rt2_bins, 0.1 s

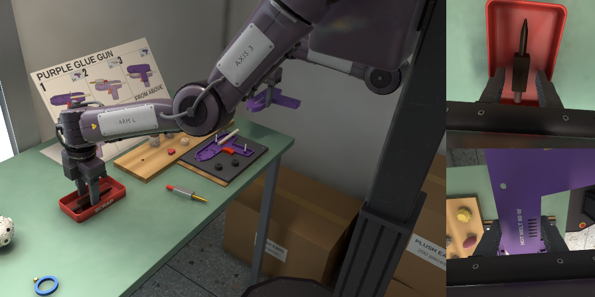R 379 -216 133, 0 0 -100, -100 -1 0, 52. L 530 359 33, 0 0 -100, -100 7 0, 42. Base. Camera -154 832 705, 44 -71 -55, -82 -56 6

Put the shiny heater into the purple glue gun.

0 128 128 128 128 128 128 157 128 128 138 128 128 136 158 128 128 128
